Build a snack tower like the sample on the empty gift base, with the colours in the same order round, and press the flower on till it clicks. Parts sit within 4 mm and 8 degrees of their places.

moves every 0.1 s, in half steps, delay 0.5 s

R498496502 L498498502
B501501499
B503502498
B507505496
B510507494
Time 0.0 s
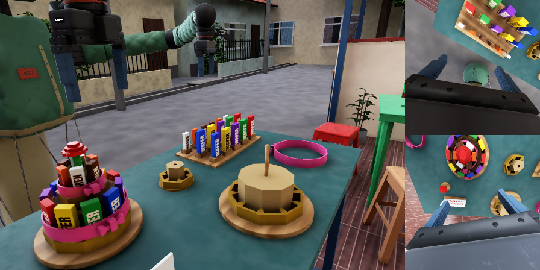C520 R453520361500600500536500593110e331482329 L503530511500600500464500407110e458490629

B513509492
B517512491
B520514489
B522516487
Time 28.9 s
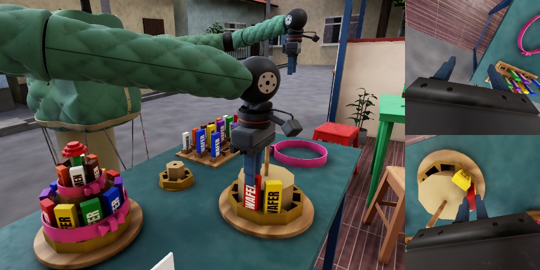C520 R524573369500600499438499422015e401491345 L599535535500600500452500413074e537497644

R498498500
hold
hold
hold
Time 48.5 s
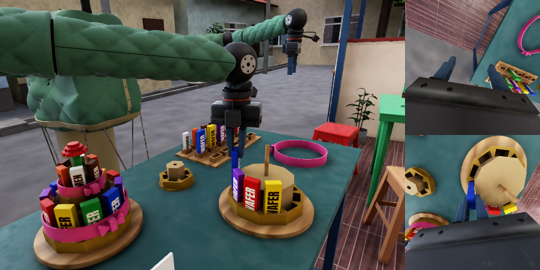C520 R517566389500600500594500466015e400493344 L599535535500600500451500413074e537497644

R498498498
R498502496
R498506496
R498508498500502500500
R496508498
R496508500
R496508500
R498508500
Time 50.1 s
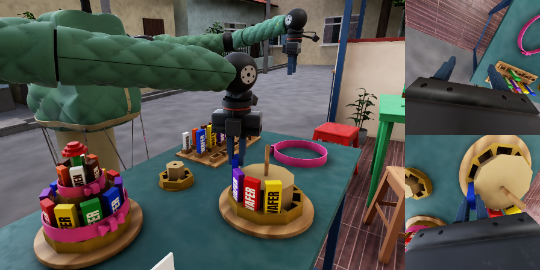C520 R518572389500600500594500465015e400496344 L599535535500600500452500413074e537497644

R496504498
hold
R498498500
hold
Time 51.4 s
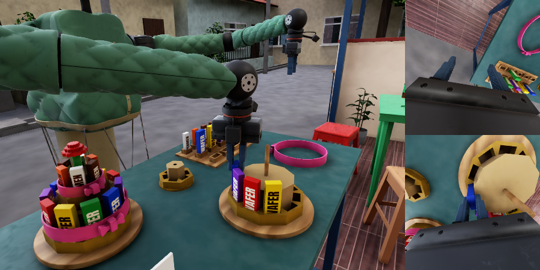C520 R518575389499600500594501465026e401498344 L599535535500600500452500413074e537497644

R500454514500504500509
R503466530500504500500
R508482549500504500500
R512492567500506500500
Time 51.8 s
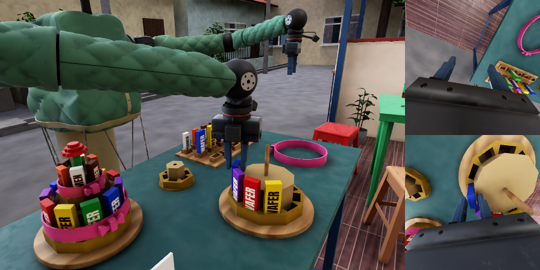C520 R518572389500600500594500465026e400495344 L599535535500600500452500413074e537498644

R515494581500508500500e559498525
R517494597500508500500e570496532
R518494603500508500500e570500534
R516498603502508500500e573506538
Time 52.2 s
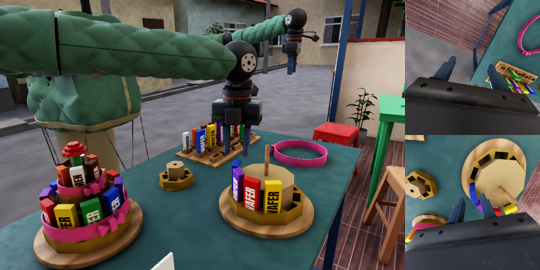C520 R519564394500600500593500462035e403492345 L599535535500600500452500413074e537498644

R518496605502508500500
R518494603500510498500
R518496601500510498500
R518494603500508500500
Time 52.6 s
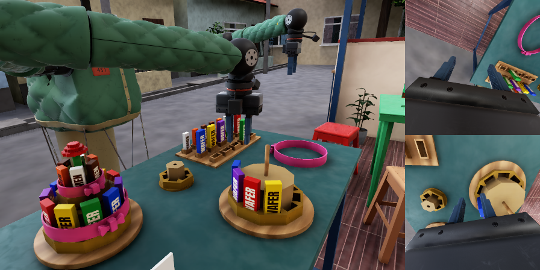C520 R522564412500600500590500457035e415490351 L599535535500600500452500413074e537497644

R518494605500508500500e577500558
R518494603500508500500e573502558
R518494603502508500500e574504564
R518496601502508498500
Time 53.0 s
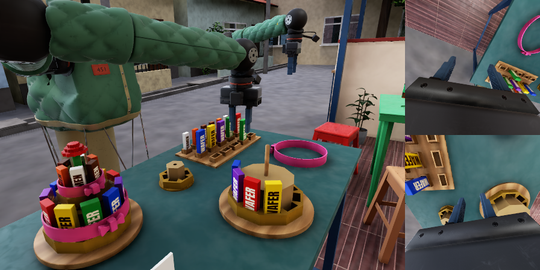C520 R527563434500600500587500451035e429490359 L599535535500600500451500413074e537497644

R515496597500508498500
R514494587500508500500
R513496577500506500500
R509500565502506500500
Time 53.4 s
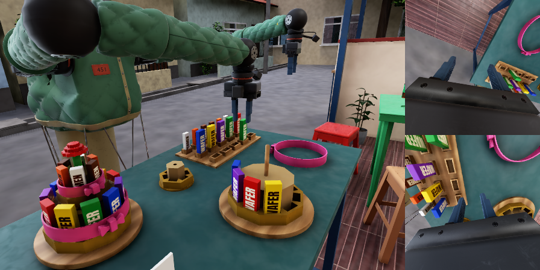C520 R531563457499600500584500446035e443488371 L599535535500600500452500413074e537497644

R505508546502506498500
R503520530
R502524516500502500500
R499520506500502500500
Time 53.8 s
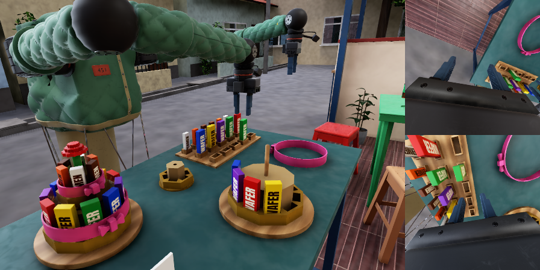C520 R536562477500600500581500441035e455488383 L599535535500600500451500413074e537498644

R498512500
R496504500
hold
hold
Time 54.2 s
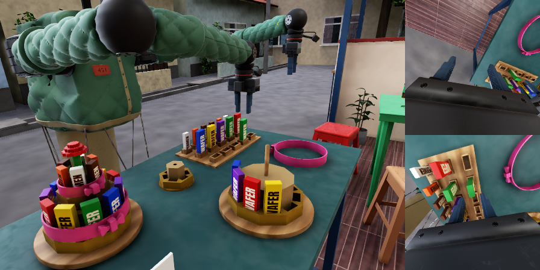C520 R537566486500600500579500439035e460491388 L599535535500600500451500413074e537498644

hold
R498508498
R496520498500502500500
R496528500
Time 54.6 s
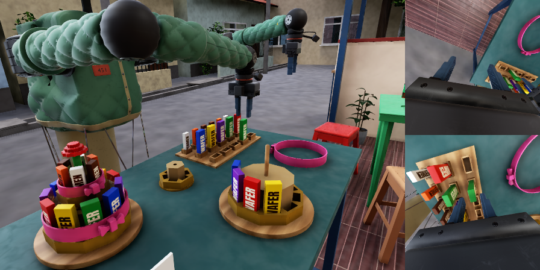C520 R538568486500600500578500438035e460492388 L599535535500600500452500413074e537498644

R496528500
R498522500
R498512500
R498504500
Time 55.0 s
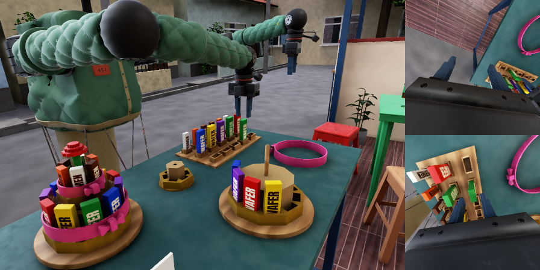C520 R537570486500600500578500438035e460493388 L599535535500600500452500413074e537498644

hold
R496498498500500500477
hold
hold
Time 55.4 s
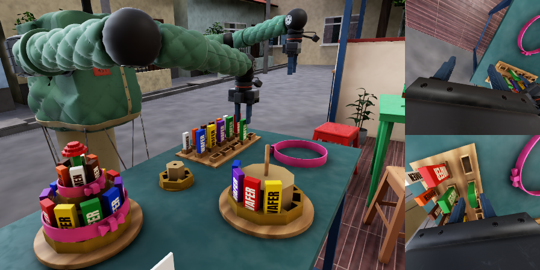C520 R537576486500600500578500437035e460496388 L599535535500600500451500413074e537498644

hold
hold
R498498500500500500495
hold
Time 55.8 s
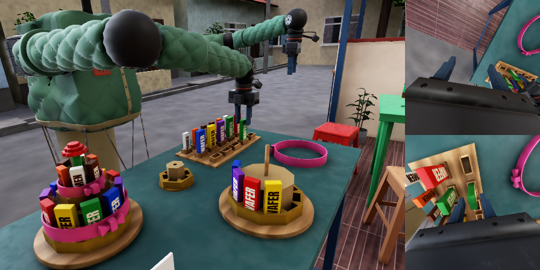C520 R537576486500600500578500437018e460496388 L599535535500600500452500413074e537498644

hold
R496482500
R496466500
R498452496
R497446490500502500500
R493454475500504500500e491478491
R491468457500506500500
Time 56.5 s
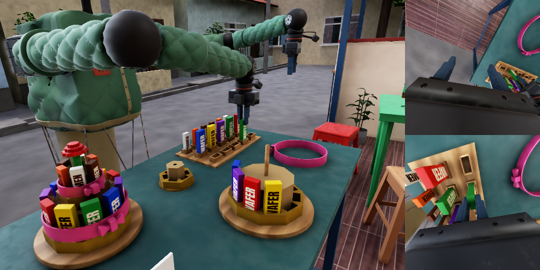C520 R537576486500600500578500437015e460496388 L599535535500600500452500413074e537498644

R489478435500508500500
R485484417500508500500
R483486403500508500500
R482484395500510500500
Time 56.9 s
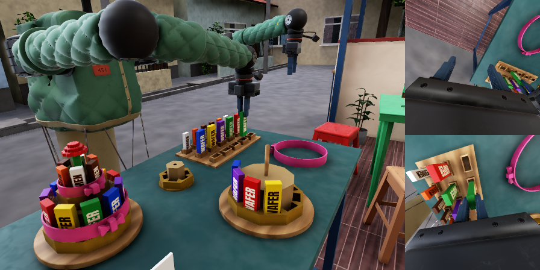C520 R537566484500600500577500436015e458490386 L599535535500600500451500413074e537497644

R482484395500510500500
R482484395498510500500
R480484392498510500500e445494456
R480484394500508500500
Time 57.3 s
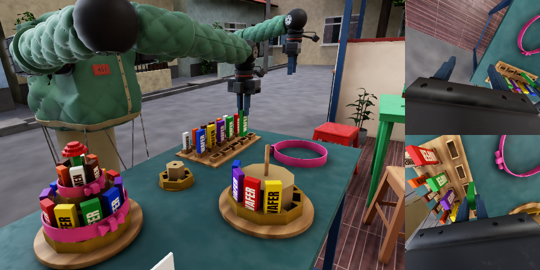C520 R534563467500600500573500432015e448488375 L599535535500600500451500413074e537497644

R482482391500508500500
R482484391500510500500
R482484395500510500500
R482484399500510500500
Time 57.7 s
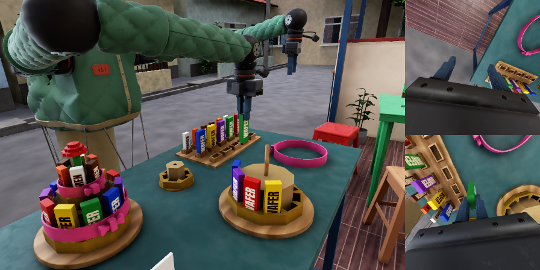C520 R531560444500600500568500427015e435487364 L599535535500600500452500413074e537497644

R483484407498508500500
R485488419498508500500e472500485
R489496435500506500500e479504488
R490502449500506500500e485508492
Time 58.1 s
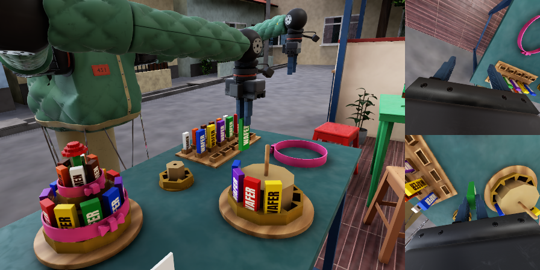C520 R527557422500600500563500422015e420486354 L599535535500600500452500413074e537498644

R492516467
R496528480500504500500
R497536490
R497536494
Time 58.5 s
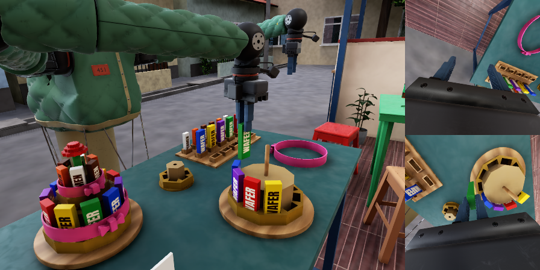C520 R525555404500600500558500419015e411486349 L599535535500600500452500413074e537497644

R498528496498500498500
R498518498
R498508498
R498500500
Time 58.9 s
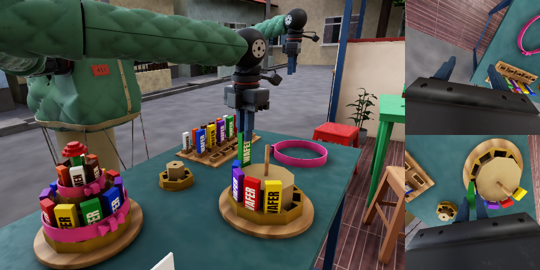C520 R524561399499600500556501417015e409489348 L599535535500600500452500413074e537498644

hold
hold
hold
R498496498502500500500
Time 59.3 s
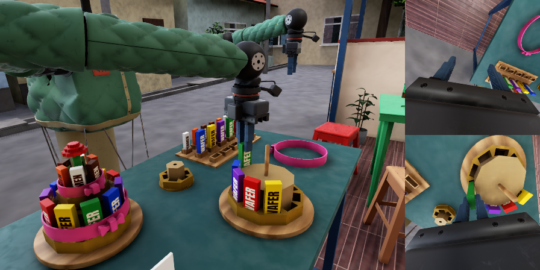C520 R524566398500600499556499417015e409491348 L599535535500600500451500413074e537498644

hold
R496498500
R496498500
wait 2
R498500498
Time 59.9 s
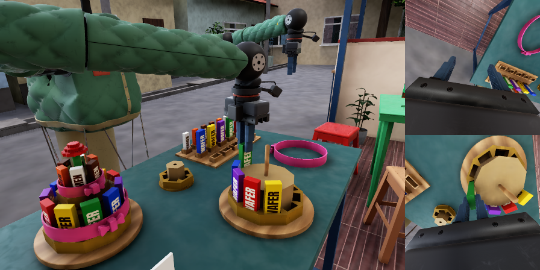C520 R524566398500600500556500417015e409492348 L599535535500600500452500413074e537498644

R498504498500502500500
R496508498
R496508498
R498508500
R498508500
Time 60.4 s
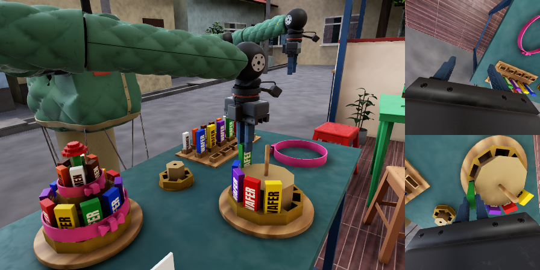C520 R524566398500600500556500417015e409492348 L599535535500600500452500413074e537498644

R498508500
R496508498
R496508500
R496508500
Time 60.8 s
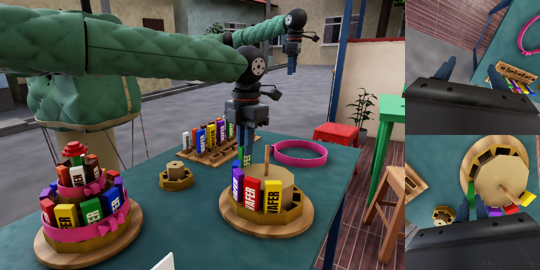C520 R524569398500600500555500417015e409493348 L599535535500600500452500413074e537498644

R498508500
R498508498
R498508498
R498508500
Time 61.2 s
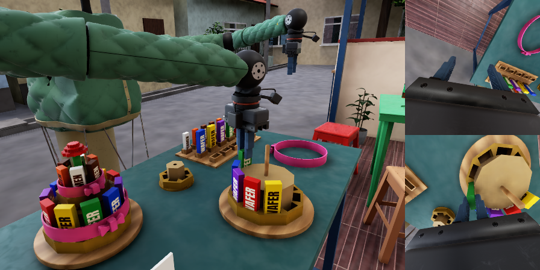C520 R524571398500600500555500417015e409494348 L599535535500600500452500413074e537498644

R498508500
R498506500
hold
R496498500
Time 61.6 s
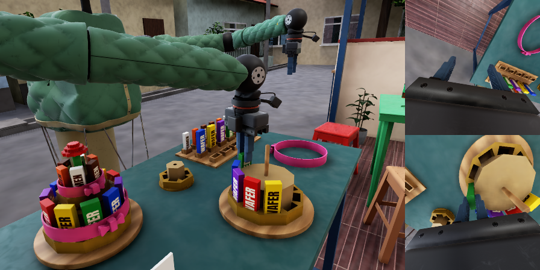C520 R524573398500600500555500417015e410495348 L599535535500600500452500413074e537498644

hold
hold
R498500498500500500511
hold
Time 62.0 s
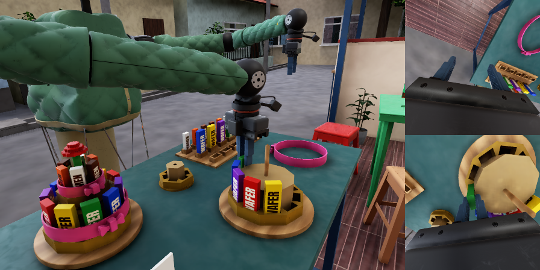C520 R524575398500600500555500417015e410496348 L599535535500600500452500413074e537498644

hold
R496496500
R496494500
R496482500
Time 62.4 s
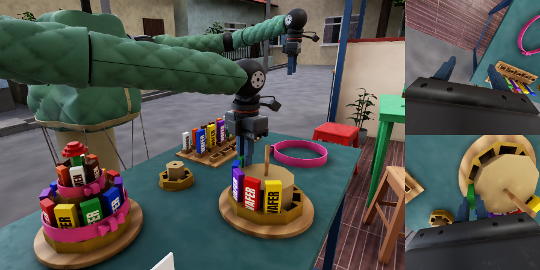C520 R524575398500600500555500417019e410496348 L599535535500600500452500413074e537498644

R498468500e513488507
R496454502500498500500e511478507
R495452509500496500508
R491460523500494500500
R488472538500494500500
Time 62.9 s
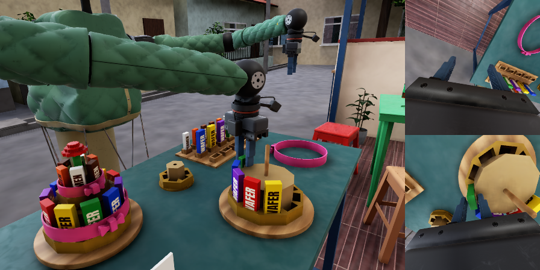C520 R524575398500600500555500417026e410496348 L599535535500600500452500413074e537498644

R482486554500492500500
R478494571500492500500
R474496588500490500500
R471494598500490500500
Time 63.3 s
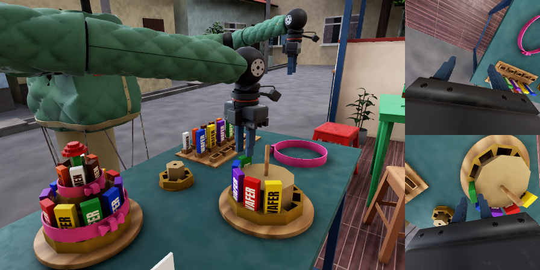C520 R524566399500600500557500418031e409491348 L599535535500600500452500413074e537498644

R470494604500490500500e543500521
R469496602502488500500e545496525
R469496602502488500500
R469496598500490500500
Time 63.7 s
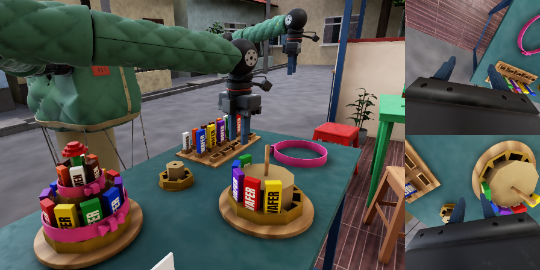C520 R520564412500600500561500421034e413490350 L599535535500600500452500413074e537498644

R469494600500490500500
R471494596502490502500
R472494592502490502500
R475496579500490500500
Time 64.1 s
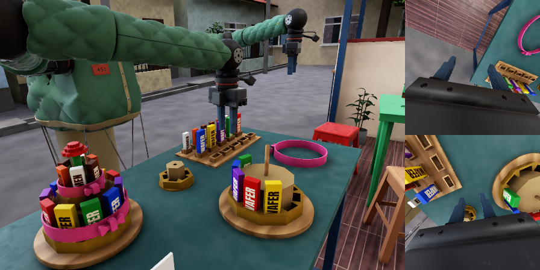C520 R515564434500600500568500426034e420488354 L599535535500600500452500413074e537498644

R477500567500492500500
R482504552502494500500e535506526
R486514538502494500500
R490522521500494500500
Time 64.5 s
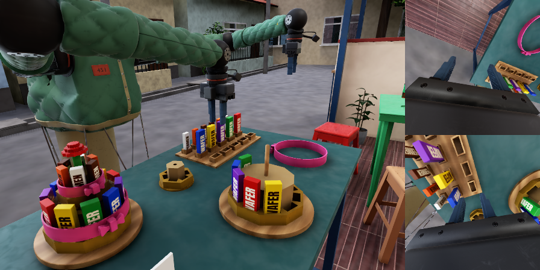C520 R509563456500600500573500432034e430487360 L599535535500600500451500413074e537498644

R495524511
R496518504
R498508500
hold
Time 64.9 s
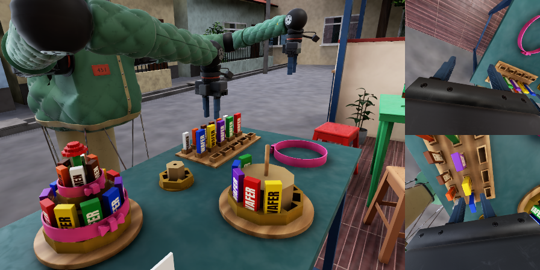C520 R505564469500600500577500436034e437487365 L599535535500600500451500413074e537497644

hold
hold
R498508500500498498500
R498520500
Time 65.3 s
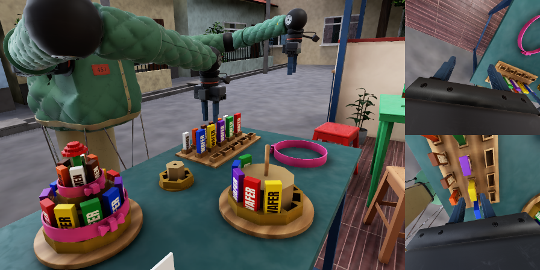C520 R504569471499600500578500438034e439490366 L599535535500600500451500413074e537497644

R498528498
R496528498
R496522500
R498512500
